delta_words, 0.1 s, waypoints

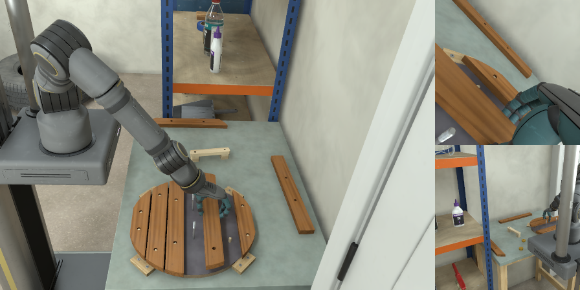R 36 707 693, 0 100 1, 100 0 6, 36, tips 13 14 105, 18 62 105, 3 63 105. Base. Camera 759, 4 58 81, 100 -7 0

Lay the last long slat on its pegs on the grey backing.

R left 1 down 4 near 1 close 15t502527493i499482495m501491498 B500500500
